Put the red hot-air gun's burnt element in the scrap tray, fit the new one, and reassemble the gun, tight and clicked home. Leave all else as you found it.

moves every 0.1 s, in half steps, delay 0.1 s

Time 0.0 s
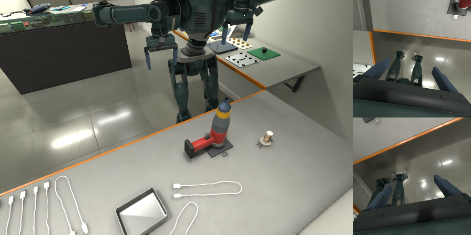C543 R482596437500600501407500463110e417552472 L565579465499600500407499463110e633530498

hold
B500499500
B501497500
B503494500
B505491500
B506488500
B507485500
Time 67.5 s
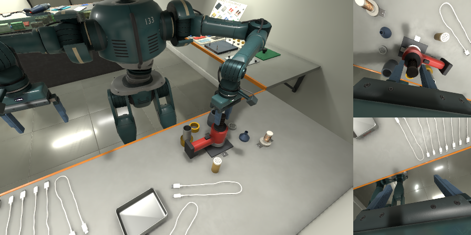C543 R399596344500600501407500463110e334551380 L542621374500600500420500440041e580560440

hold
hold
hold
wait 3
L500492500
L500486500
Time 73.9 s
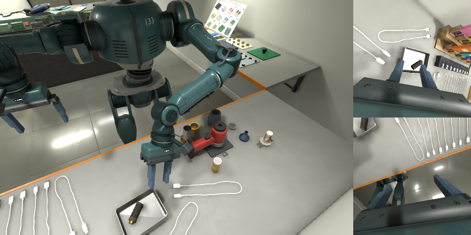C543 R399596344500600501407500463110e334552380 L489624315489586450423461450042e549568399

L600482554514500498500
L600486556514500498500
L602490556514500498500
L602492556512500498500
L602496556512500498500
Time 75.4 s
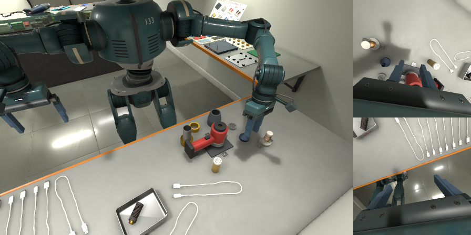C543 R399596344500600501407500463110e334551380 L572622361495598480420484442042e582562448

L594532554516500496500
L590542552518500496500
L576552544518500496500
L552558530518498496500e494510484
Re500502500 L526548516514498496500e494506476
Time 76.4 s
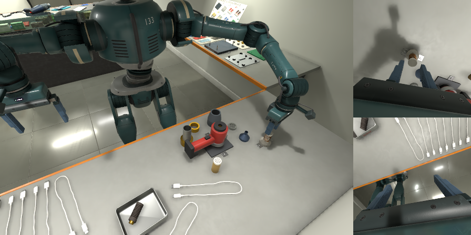C543 R399596344500600501407500463110e334552380 L598639376500600500420500440042e582565448

hold
L500524498
L502546498
L502550498
L502540498
L500522500
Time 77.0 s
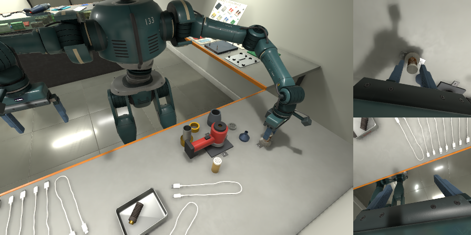C543 R399596344500600501407500463110e334552380 L598647376500600500420500440042e581568446

hold
L500500500
L500500500500500500472
hold
hold
hold
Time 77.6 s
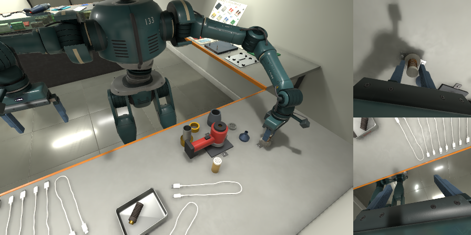C543 R399596344500600501407500463110e334552380 L598649376500600500420500440028e581569445

hold
hold
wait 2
L500470498
L494436498
L476414500
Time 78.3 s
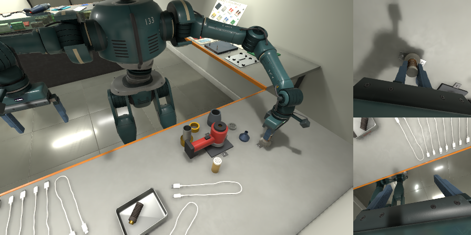C543 R399596344500600501407500463110e334552380 L598644375500600500420500440025e582566447

L458408500
L438410498
L424422498
L412432498
L406442496
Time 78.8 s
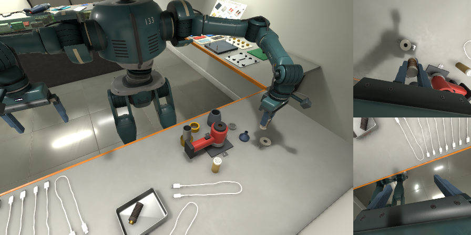C543 R399596344500600501407500463110e334552380 L583621375501600500420500440025e583559451

L398452496e496480486
L396460496e496484480
L392472496e494486472
L392484496
L408506498
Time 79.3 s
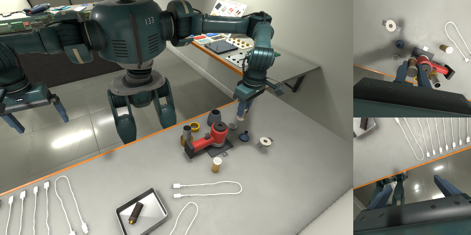C543 R399596344500600501407500463110e334552380 L555610374501600500420500440025e581555444

L430528498
L462534500
L488528500
L498518500
hold
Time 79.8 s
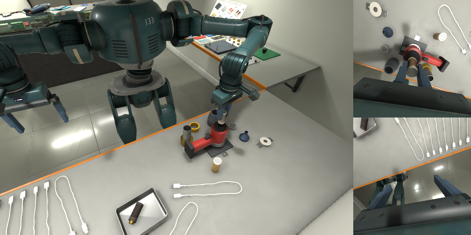C543 R399596344500600501407500463110e334552380 L542617374500600501420500440025e580558439

hold
hold
L500504500
L500508500
L500510500
L500510500
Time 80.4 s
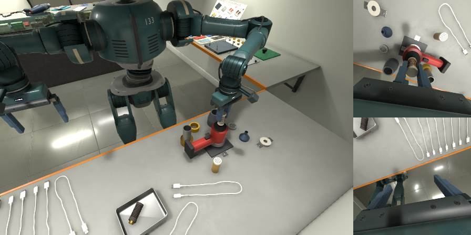C543 R399596344500600501407500463110e334552380 L542618374500600500420500440025e580559439

hold
hold
L500500500
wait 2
L500508500498500500500
L500516500
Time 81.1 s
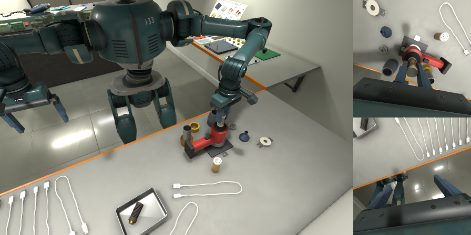C543 R399596344500600501407500463110e334552380 L542620374500600500420500440025e580559440

L500518500
L500522500
L500524500
L500522500
hold
hold
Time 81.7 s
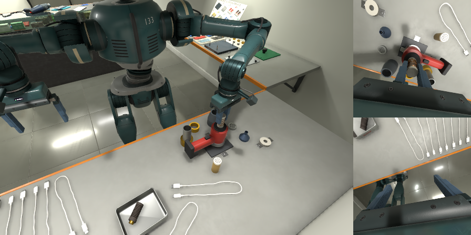C543 R399596345500600501407500463110e334552380 L542621374500600499420500440025e580560440

L500512500
L500504500500500500512
hold
hold
hold
L500492500
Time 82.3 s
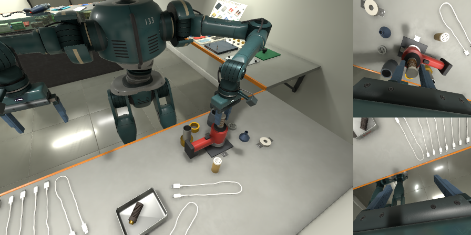C543 R399596344500600501407500463110e334552380 L542621374500600499420500440037e580560440

L500462500
L498430496500500500509
L496424478
L492440456e484468460
L488470430
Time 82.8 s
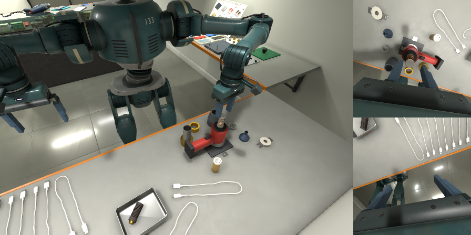C543 R399595344500600501407500463110e334552380 L541608371500600499420499440046e580556438

L484500414
L484532414
L486554422
L490570436
L492582450
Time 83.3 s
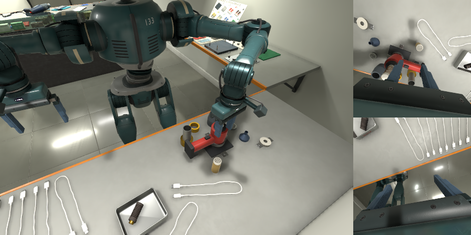C543 R399596344500600501407500463110e334552380 L537615348500600500420500440046e569557417

L494592464
L496594476
L498582486
L500562496
L500534500
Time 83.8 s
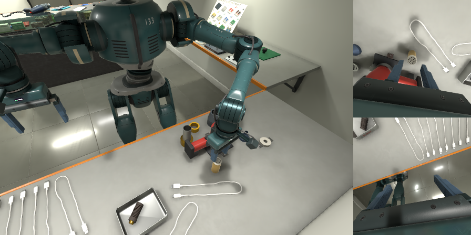C543 R399596344500600501407500463110e334552380 L536636342500600500420500440046e563568411

L500514500
hold
hold
hold
L500522500
L500544500
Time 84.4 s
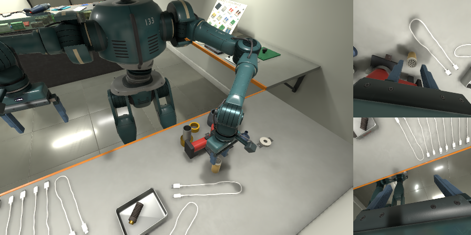C543 R399596344500600501407500463110e334552380 L536640342500600499420499440046e563569411

L500548500502502500500
L500538500
L500522500
L502508500
L502500500
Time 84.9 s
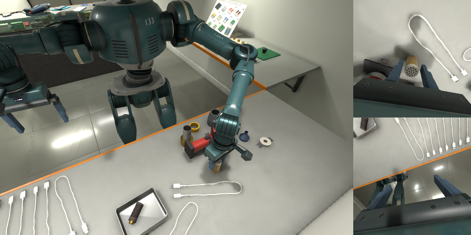C543 R399596344500600501407500463110e334552380 L536648342500600500420500440046e561573410

L500500502500500498481
hold
hold
hold
L500500498500500500495
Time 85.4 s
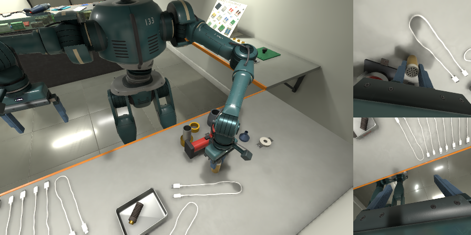C543 R399596344500600501407500463110e334552380 L536648342501600500420501440030e561573410

hold
L500500500
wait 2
L500470500
L500436500
L500410502
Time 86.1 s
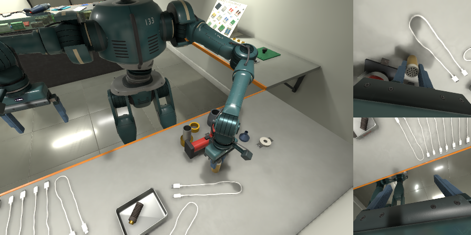C543 R399596344500600501407500463110e334552380 L536644342501600500420500441029e563570411

L500398506500498502500
L502390510
L504392516
L506394524e518446522
L506398534e518448524
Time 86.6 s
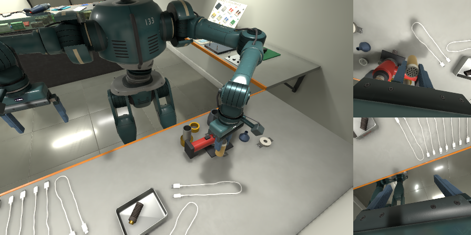C543 R399596344500600501407500463110e334552380 L536618344500600499420500440029e566560414

L508404548e524452538
L512418562e528468546
L516438580e536478564
L518468592
L516506586
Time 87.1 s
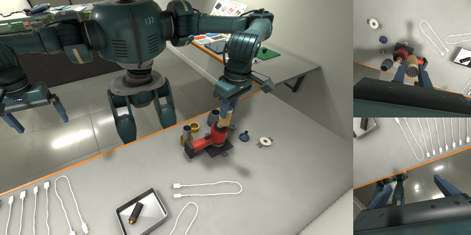C543 R399596344500600501407500463110e334551380 L539595359500600499420500440029e574549427

L512536570
L506542540
L502530512
L500518502
L500508500
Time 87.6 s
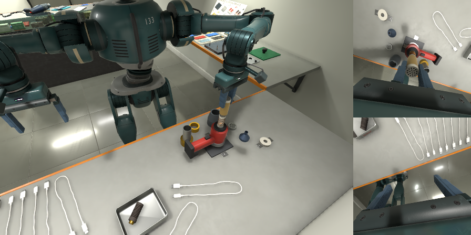C543 R399596344500600501407500463110e334552380 L542601374500600500420500440029e580552440

hold
hold
hold
L500504500
L498508500
L498510500
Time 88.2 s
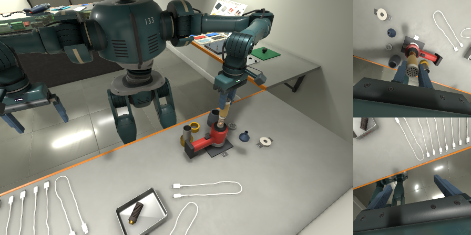C543 R399596344500600501407500463110e334552380 L542602374500600500420500440029e580553440

L500510500
hold
L500502500
hold
hold
L500524500
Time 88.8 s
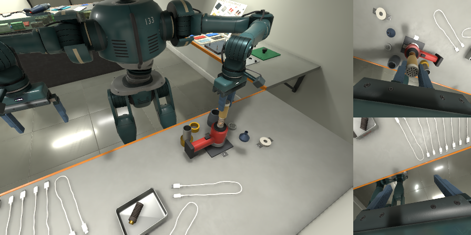C543 R399596344500600501407500463110e334552380 L542604374500600500420500440029e580553440

L500546500
L500554500
L500550500
L500540500
L500524500
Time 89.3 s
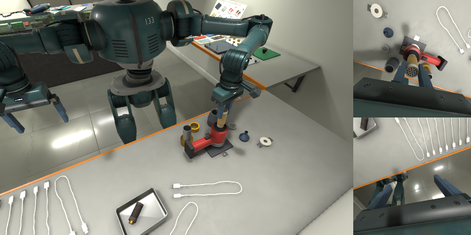C543 R399596344500600501407500463110e334552380 L542614374500600500420500440029e580558439

hold
hold
hold
L500504500500500502512
hold
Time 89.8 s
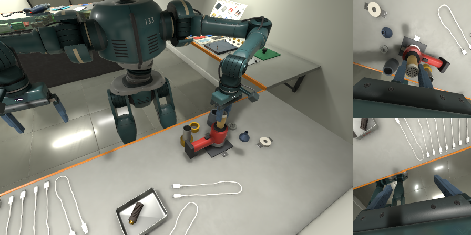C543 R399596344500600501407500463110e334551380 L542617374500600500420500440029e580559440

hold
hold
hold
hold
L500478500
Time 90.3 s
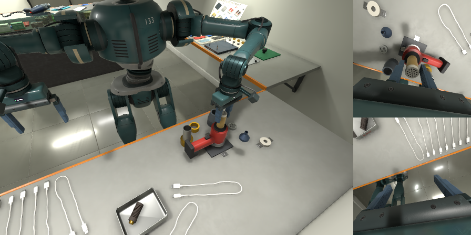C543 R399596344500600501407500463110e334552380 L542618374499600500420499440041e580559440

L500446500e498474498
L486430500500500500512e496466492
L460436504
L434462506
L412496506
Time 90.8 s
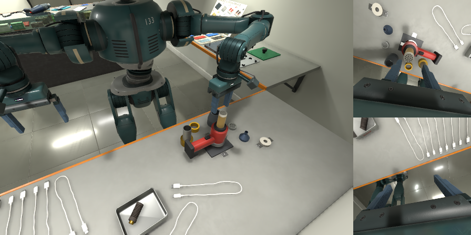C543 R399596344500600501407500463110e334552380 L536604374499600499420499440053e579553438

L402530508
L408556508
L422574506500500500500
L440586506
L460586504e480534470
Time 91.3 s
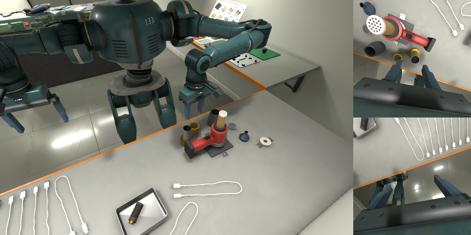C543 R399596344500600501407500463110e334552380 L511619376500600500420500440053e572559422

L478576502
L492554502
L498526502
L500506500
hold
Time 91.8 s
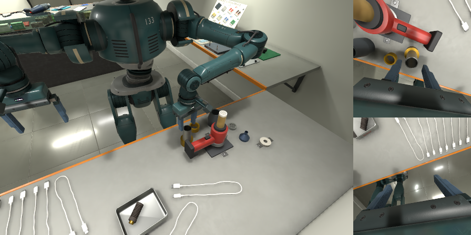C543 R399596344500600501407500463110e334552380 L508631377499600500420499440053e570564420

hold
L502526500
L502552500
L502558500
L502546498500500498500
L500526500
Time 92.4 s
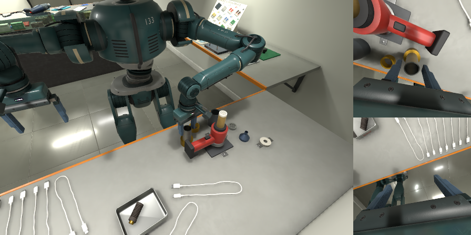C543 R399596344500600501407500463110e334552380 L509641377500600500420500440053e569570419

hold
L500500500
L500500500500500500472
hold
hold
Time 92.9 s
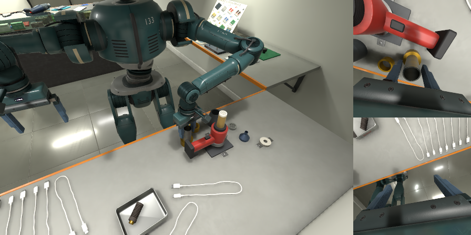C543 R399596344500600501407500463110e334552380 L509643377500600500420500440045e569570419

hold
hold
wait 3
L500468500
L500434498
L502408498
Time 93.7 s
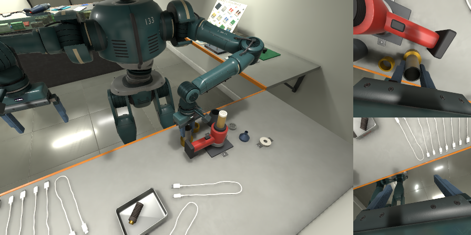C543 R399596344500600501407500463110e334552380 L509639377500600500420500440036e570567419

L502394500
L504386498
L504388498
L508386498e506442510
L512386498e504442512
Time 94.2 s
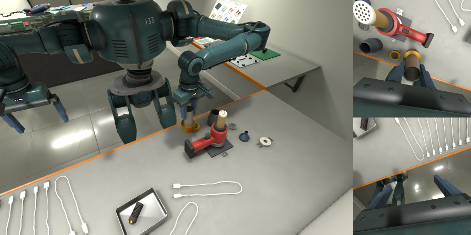C543 R399596344500600501407500463110e334552380 L509613376500600500420500440036e571556420

L516386496e504448514
L520392498e500452514
L530392496e502454518
L542400496e504458524
L562422494e510458538
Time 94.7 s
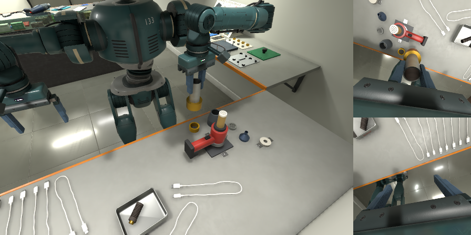C543 R399595344500600501407500463110e334552380 L516580376500600500420500440036e572540426

L580456494e518476548
L588506492500500502500e526510548
L586550492e528534542
L568576494
L548582498
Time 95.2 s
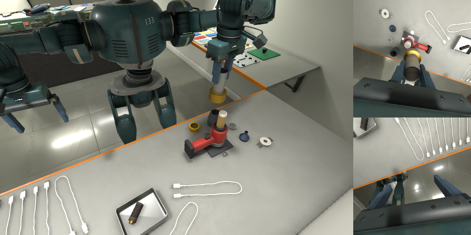C543 R399596344500600501407500463110e334552380 L535577374499600500420500440036e576540436

L524568500
L506550500
L498526500
L498510500
hold
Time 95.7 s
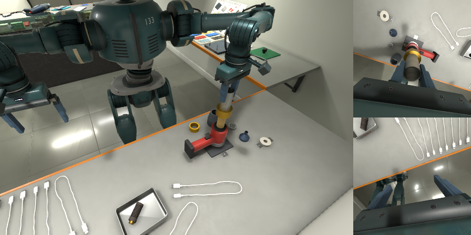C543 R399596344500600501407500463110e334552380 L542593374500600500420500440036e579548439

hold
hold
L500500502
L500502502
L500506502
L500510500
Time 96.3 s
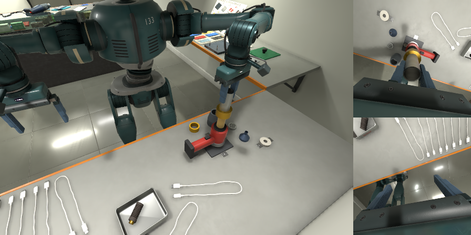C543 R399596344500600501407500463110e334552380 L542594374500600500420500440036e579549440

hold
hold
L498498500
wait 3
L500500500
L500504500
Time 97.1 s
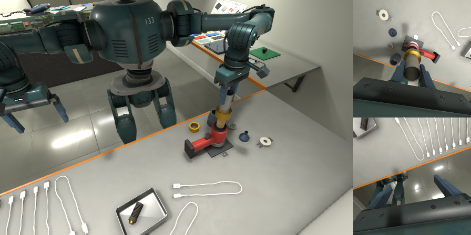C543 R399596344500600501407500463110e334552380 L542595374500600500420500440036e579549439

L500508500
L500510500
L500506500
hold
hold
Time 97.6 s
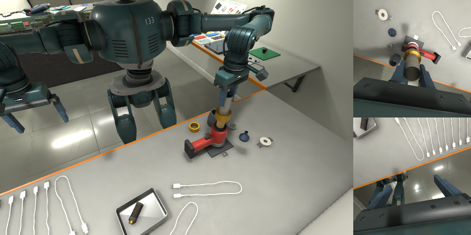C543 R399596344500600501407500463110e334552380 L542598374500600500420500440036e580550439

L500522502
L500546502
L500556500
L500552500500500498500e500510498
L500538500
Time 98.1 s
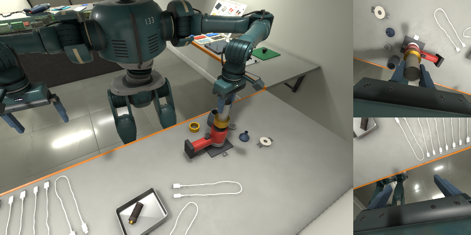C543 R399596344500600501407500463110e334552380 L542609374500600500420500440036e580554440

L500522500
L500510500
hold
hold
L500500500500500500538
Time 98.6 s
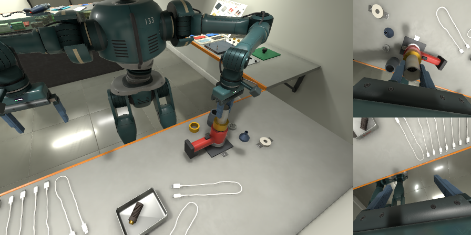C543 R399596344500600501407500463110e334552380 L542612374500600500420500440036e580554439

hold
hold
hold
hold
hold
